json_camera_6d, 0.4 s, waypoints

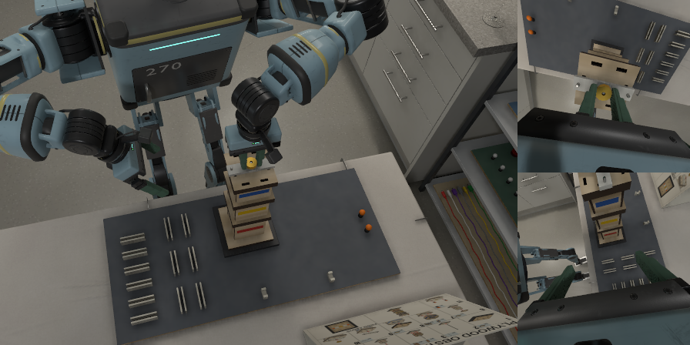R -228 -6 1058, 50 34 80, 26 82 -51, 110. L -17 -24 1071, -5 53 84, -96 20 -19, 25. Base. Camera 1250, 7 -53 -84
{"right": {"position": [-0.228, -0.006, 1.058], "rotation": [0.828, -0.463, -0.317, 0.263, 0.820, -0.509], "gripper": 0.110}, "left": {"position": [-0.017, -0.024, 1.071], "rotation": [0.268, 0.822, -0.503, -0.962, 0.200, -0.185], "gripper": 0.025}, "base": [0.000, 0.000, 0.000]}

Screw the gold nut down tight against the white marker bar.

{"right": {"position": [-0.228, -0.006, 1.058], "rotation": [0.826, -0.463, -0.320, 0.268, 0.823, -0.501], "gripper": 0.110}, "left": {"position": [-0.018, -0.025, 1.072], "rotation": [-0.586, 0.665, -0.463, -0.808, -0.523, 0.271], "gripper": 0.000}, "base": [0.000, 0.000, 0.000]}
